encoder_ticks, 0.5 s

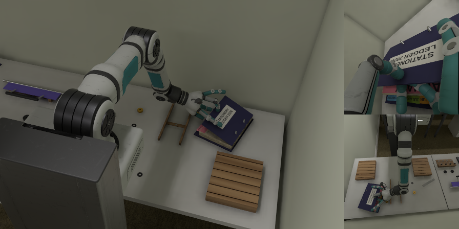R joints 3 87 68 -92 67 -20, 663 -259 69, 15 -93 -35, 8 36 -93, 1, tips 0 -7 132, 89 -29 145, 6 7 133, -6 8 133, -89 -29 145. Torso joints 836. Base. Camera -487 -351 1135, 70 18 -69, 27 -96 2
2080,3032,2821,1006,2805,1824,1,0,-7,132,89,-29,145,6,7,133,-6,8,133,-89,-29,145,836,0,0,2048

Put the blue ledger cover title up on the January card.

2079,3037,2815,1008,2806,1823,3,0,-8,132,89,-29,145,6,8,133,-6,9,133,-89,-29,145,836,0,0,2048
